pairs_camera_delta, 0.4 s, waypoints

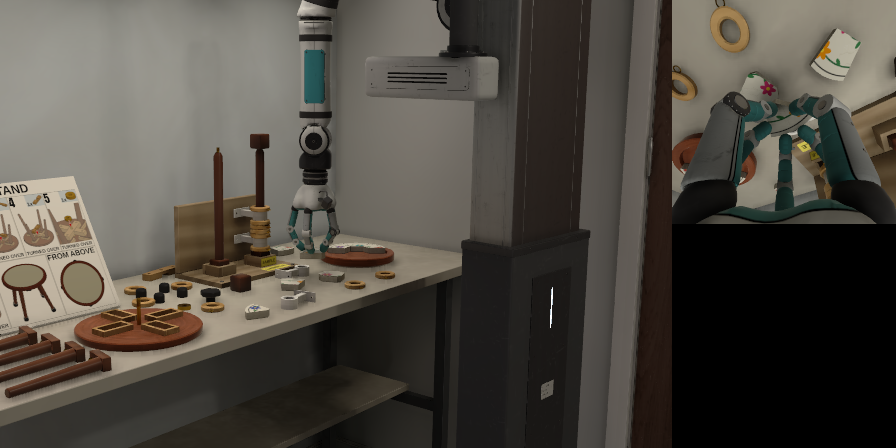R -52 52 2152, -2 98 17, -80 -12 58, 37, tips 0 -26 145, 24 -10 146, 14 24 146, -13 22 145, -22 -9 146. Camera 1260, 1 -98 -17

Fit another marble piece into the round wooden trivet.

position x=+33 y=-18 z=+96 rotation rx=+0.6 ry=-28.2 rz=-5.3 grip=-15 thumb thumb_x=+0 thumb_y=+5 thumb_z=-2 index index_x=-14 index_y=+7 index_z=-7 middle middle_x=-5 middle_y=-11 middle_z=-5 ring ring_x=+5 ring_y=-10 ring_z=-5 little little_x=+13 little_y=+6 little_z=-7
